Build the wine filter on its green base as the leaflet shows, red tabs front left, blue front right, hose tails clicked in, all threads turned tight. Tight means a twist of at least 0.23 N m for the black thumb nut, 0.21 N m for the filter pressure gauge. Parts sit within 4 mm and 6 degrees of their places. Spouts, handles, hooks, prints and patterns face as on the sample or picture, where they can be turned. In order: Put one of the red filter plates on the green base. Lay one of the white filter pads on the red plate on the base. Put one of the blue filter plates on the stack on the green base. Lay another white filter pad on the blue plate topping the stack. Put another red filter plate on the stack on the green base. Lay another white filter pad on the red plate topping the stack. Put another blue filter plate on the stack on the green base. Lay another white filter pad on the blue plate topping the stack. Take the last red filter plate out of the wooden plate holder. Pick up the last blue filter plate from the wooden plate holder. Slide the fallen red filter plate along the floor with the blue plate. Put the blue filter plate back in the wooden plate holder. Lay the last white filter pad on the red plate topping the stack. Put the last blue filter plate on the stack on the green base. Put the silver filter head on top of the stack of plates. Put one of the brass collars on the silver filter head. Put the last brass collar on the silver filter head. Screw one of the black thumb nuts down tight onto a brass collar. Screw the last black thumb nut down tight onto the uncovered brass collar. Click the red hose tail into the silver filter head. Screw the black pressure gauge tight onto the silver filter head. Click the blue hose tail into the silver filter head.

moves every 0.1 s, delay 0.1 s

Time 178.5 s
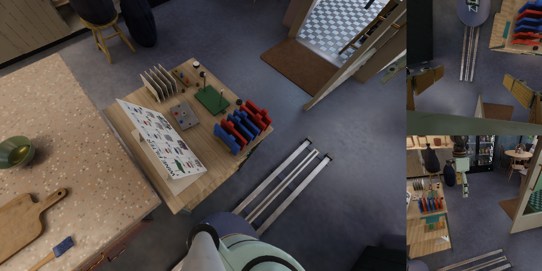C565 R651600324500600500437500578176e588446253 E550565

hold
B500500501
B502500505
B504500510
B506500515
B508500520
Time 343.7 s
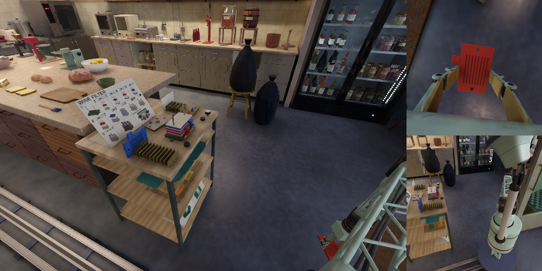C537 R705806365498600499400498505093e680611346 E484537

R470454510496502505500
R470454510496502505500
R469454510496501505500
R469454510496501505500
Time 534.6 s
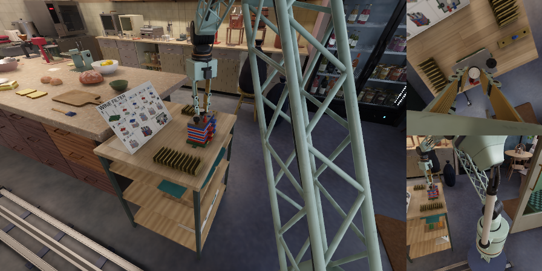C537 R499606451499600499587501549039e524471347 E484537

R500500503501507500500
R501500502
R501500502
R501500502501502500513
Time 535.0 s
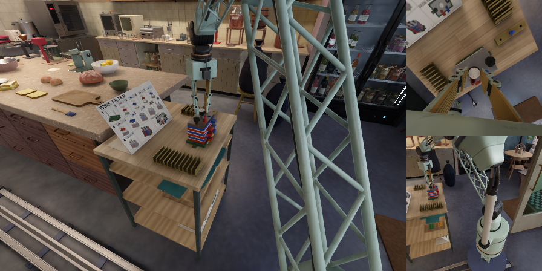C537 R499606451500600500591500542038e524471347 E484537

hold
hold
hold
hold
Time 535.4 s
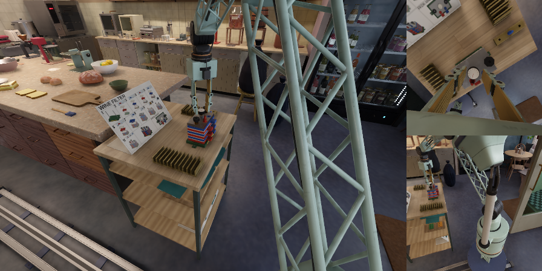C537 R499606451500600501591500541052e524471347 E484537

hold
R500490500
R500478501
R501465505500498500500
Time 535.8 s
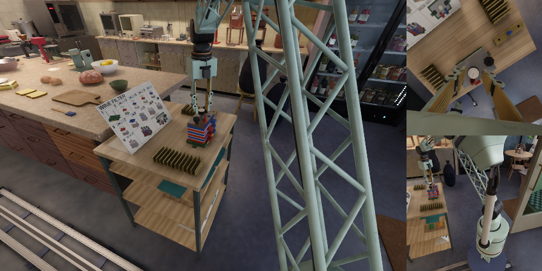C537 R499603451500600501591500540052e524471346 E484537

R503462512499495500480
R508479526498490500500
R511502540498485500500
R513521548498483500500
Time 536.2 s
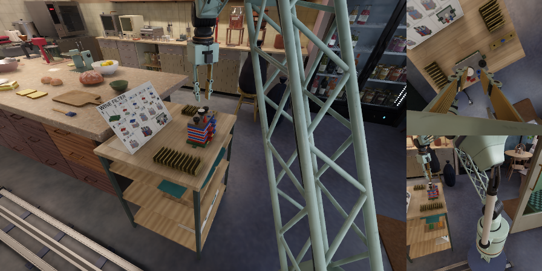C537 R501591459500600500586500550034e526471347 E484537

R513525546499482500500
R513527546500482500500
R513528546501483500500
R512527546502483500500
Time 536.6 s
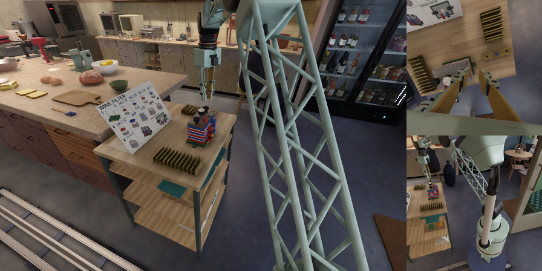C537 R507601479500600496570503571032e526487366 E484537

R513528545503482500500
R513530545503483500500
R512533542503484500500
R509539534504487500500
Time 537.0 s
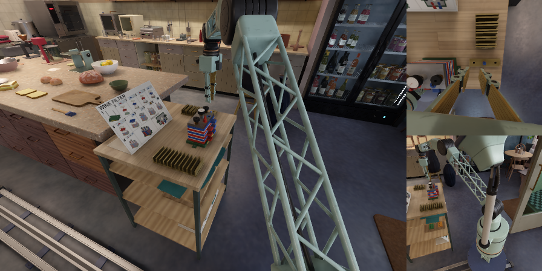C537 R512613498500600497550503586032e528506383 E484537

R506542523504491500500
R503536513503495500500
R501527506
R501514501
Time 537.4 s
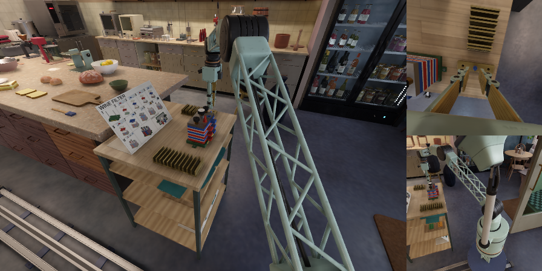C537 R514628506500600499540501592032e529519392 E484537

hold
hold
hold
R499510501
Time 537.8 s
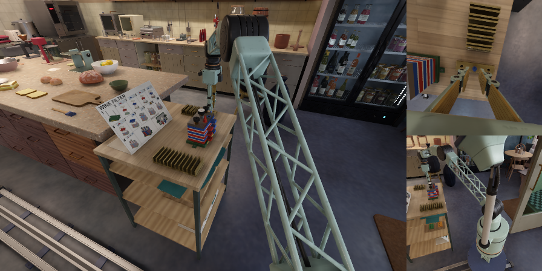C537 R515630506500600500540500592032e529519392 E484537

R499519501
R499523501
R500518501
R500510501
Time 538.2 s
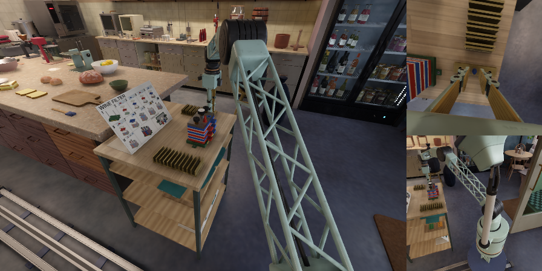C537 R514638506500600500540500592032e529521394 E484537

hold
hold
R500500500500500500476
hold
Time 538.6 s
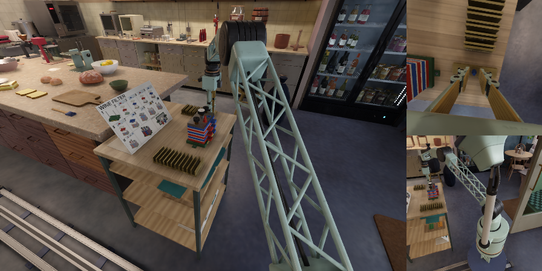C537 R514639507500600500540500592032e529522394 E484537

hold
hold
hold
hold
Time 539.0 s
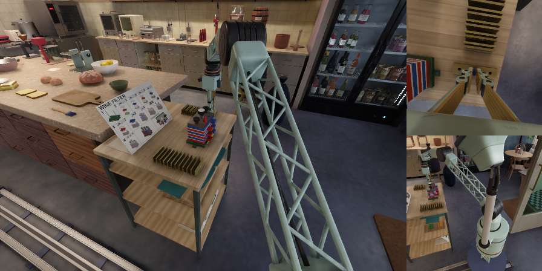C537 R514639507500600500540500592010e529522394 E484537

hold
R500501500500500500497
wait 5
R500494500
R500487500
R500477499
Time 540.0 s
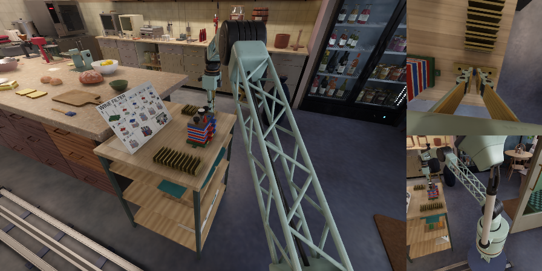C537 R514638506500600500540500592009e529522394 E484537

R500472498500499500500
R499466493500497500500
R499463487499494500500
R498461477498491500500
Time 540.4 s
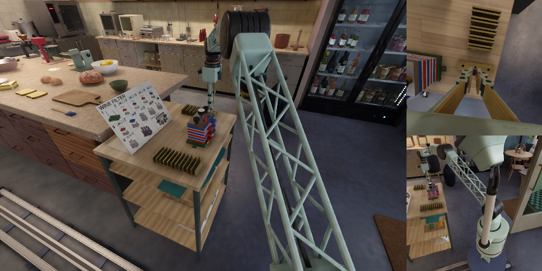C537 R514625505500600500537500593009e529516391 E484537

R497462469498487500500
R496465462498484500500
R497469459498483500500
R497473457498482500500
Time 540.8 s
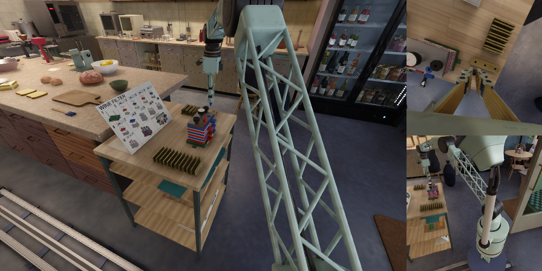C537 R513610491500600500517500599009e529500379 E484537

R496473456498482500500
R495473457498482500500
R496474457498481500500
R496478458499482500500
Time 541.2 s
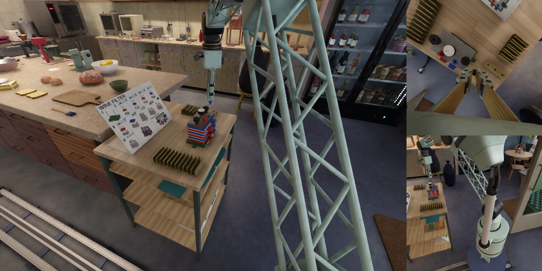C537 R511598472500600500490500599009e529483362 E484537

R496485459499483500500
R497506465499485500500
R498526474499488500500
R498532486
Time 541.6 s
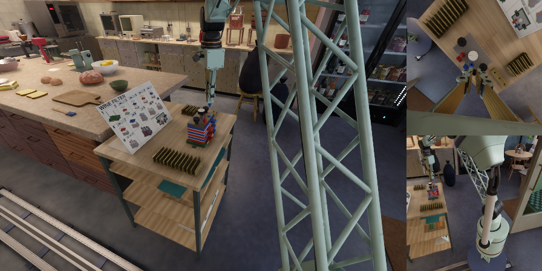C537 R510596456500600502466498594009e529470347 E484537

R499524495498498500500
R500513500
hold
hold
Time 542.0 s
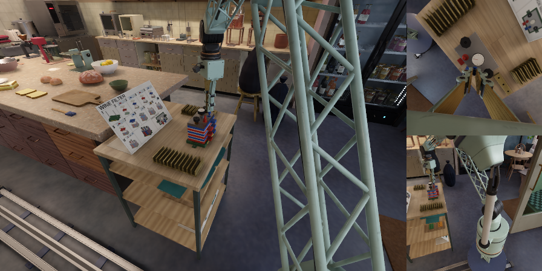C537 R509605454500600500463500593009e529471348 E484537

hold
R499504501500500500495
R499508501
R499510501
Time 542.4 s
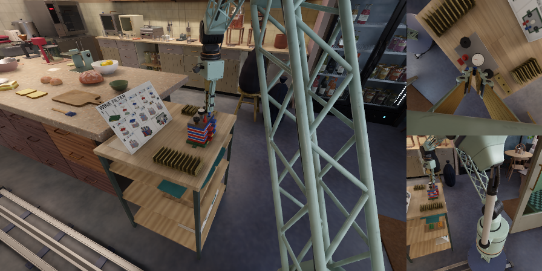C537 R509606454500600500463500593009e529472348 E484537

R500509500
R500509500
R500509500
R500508500
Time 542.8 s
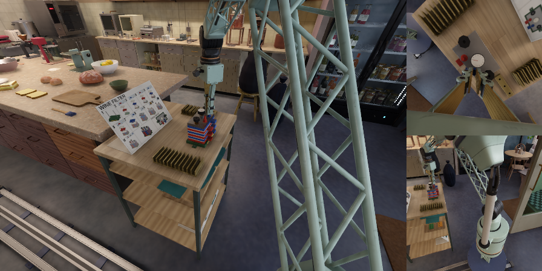C537 R509610454500600500463500593009e528473350 E484537

R500509500
hold
R500510500
hold
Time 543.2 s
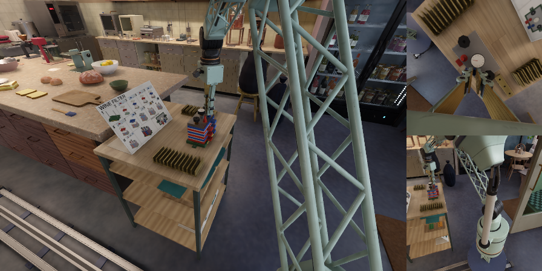C537 R509610454500600500463500593009e528473350 E484537

hold
R501504500
R501500500
R500499500
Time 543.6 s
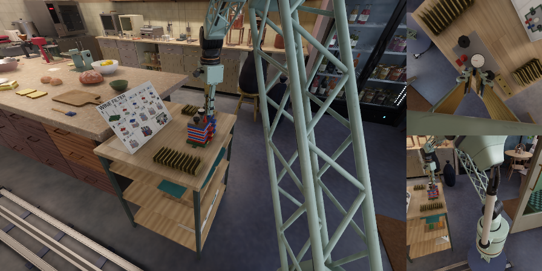C537 R509610454500600500463500593009e528473350 E484537

hold
hold
R501498500500500501510
R501498500500500500509
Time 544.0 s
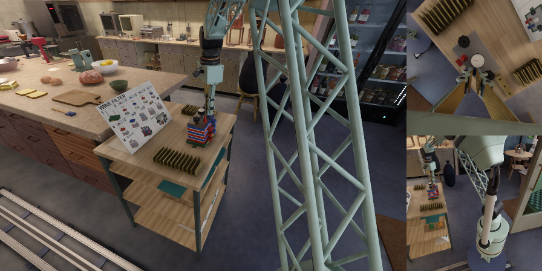C537 R509610454500600500463500593009e528473350 E484537

hold
R500499500
hold
hold
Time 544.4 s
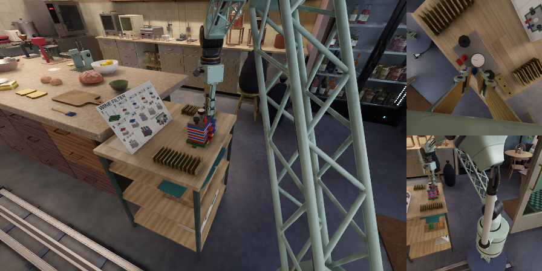C537 R509610454500600500463500593018e528473350 E484537

hold
hold
R500491500
R500480500500500500540
R501468499500500500540
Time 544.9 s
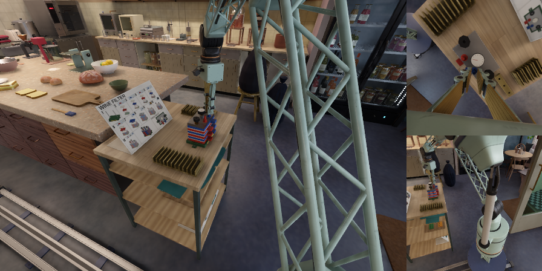C537 R509607454500600500463500593018e529472349 E484537

R503462497500500500540
R512461489500500500540
R521468481500500500540
R530478474499500501527
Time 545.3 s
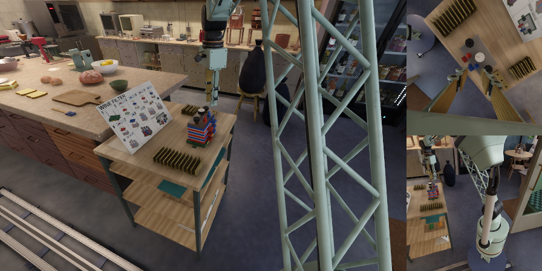C537 R513592451500600501463499593050e531467342 E484537

R534488470
R535493470
R532493472499500499500
R525495478
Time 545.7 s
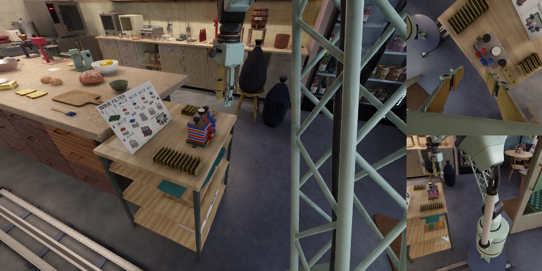C537 R526586438498600501463498593070e538459330 E484537

R517497485
R508499493
R503500498
hold
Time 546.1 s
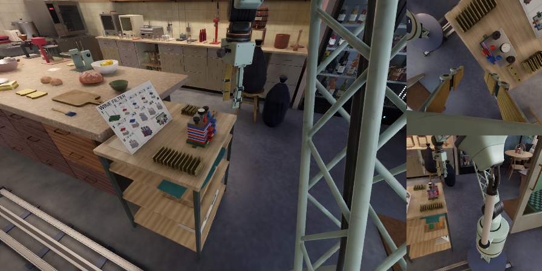C537 R532585433499600501463499593070e541456323 E484537

hold
hold
hold
hold
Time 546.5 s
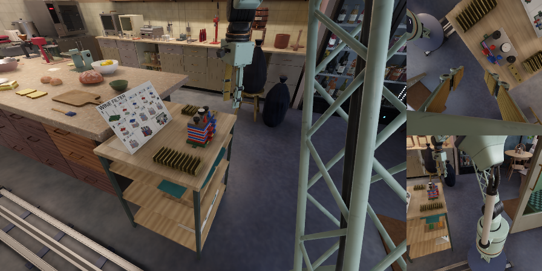C537 R533585433500600500463500593070e541456324 E484537

hold
hold
hold
hold
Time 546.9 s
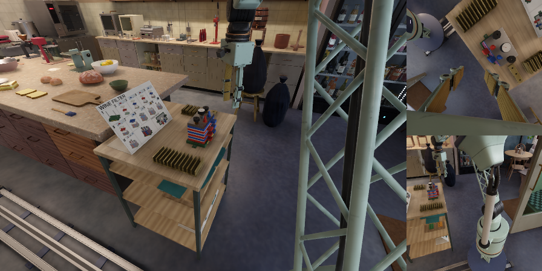C537 R533585433500600500463500593070e541456324 E484537

hold
hold
hold
hold
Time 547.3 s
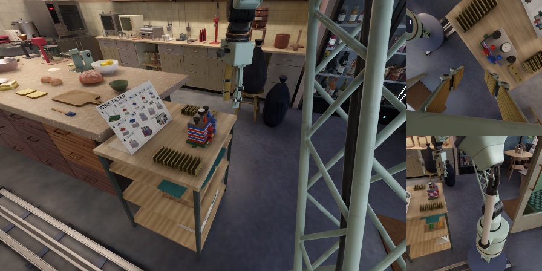C537 R533585433500600500463500593070e541456324 E484537

done
